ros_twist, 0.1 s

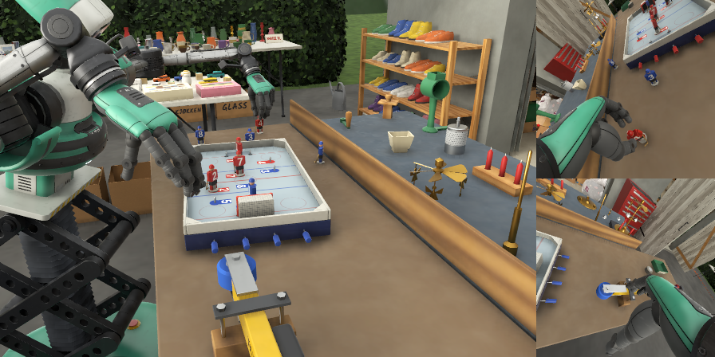R 457 -404 228, 0 0 -100, 97 -25 -1, 96, tips 15 -12 123, 21 106 124, 4 106 125, -13 107 122, -28 104 102. L 480 532 72, 0 1 -100, -64 77 1, 28, tips 15 -25 124, 24 -69 126, 6 -68 125, -10 -41 66, -21 -39 60. Base. Camera 674 -965 468, -10 91 -39, 99 10 -3

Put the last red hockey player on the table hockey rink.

right_twist: {linear: {x: 0.000, y: 0.000, z: 0.000}, angular: {x: 0.00, y: 0.00, z: 0.00}}
right_gripper: {position: 0.096}
right_thumb: {thumb_x: 0.000, thumb_y: 0.000, thumb_z: 0.000}
right_index: {index_x: 0.000, index_y: 0.000, index_z: 0.000}
right_middle: {middle_x: 0.000, middle_y: 0.000, middle_z: 0.000}
right_ring: {ring_x: 0.000, ring_y: 0.000, ring_z: 0.000}
right_little: {little_x: 0.000, little_y: 0.000, little_z: 0.000}
left_twist: {linear: {x: -0.003, y: -0.001, z: -0.061}, angular: {x: 0.00, y: 0.00, z: 0.00}}
left_gripper: {position: 0.022}
left_thumb: {thumb_x: 0.000, thumb_y: -0.025, thumb_z: 0.000}
left_index: {index_x: 0.000, index_y: 0.030, index_z: 0.000}
left_middle: {middle_x: 0.010, middle_y: 0.034, middle_z: 0.001}
left_ring: {ring_x: 0.000, ring_y: 0.000, ring_z: 0.000}
left_little: {little_x: 0.000, little_y: 0.000, little_z: 0.000}
cmd_vel: {linear: {x: 0.000, y: 0.000}, angular: {z: 0.00}}
